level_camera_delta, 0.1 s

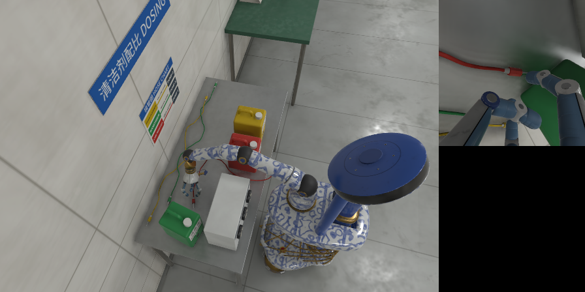R -287 1699 738, -3 87 -50, -7 -50 -87, 45, tips 0 28 102, 28 16 147, -28 16 146. Base. Camera 2559, -6 85 53, 100 8 0

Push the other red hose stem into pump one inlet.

R500503497500500500501t500500500i501500499m500500500 B500500500
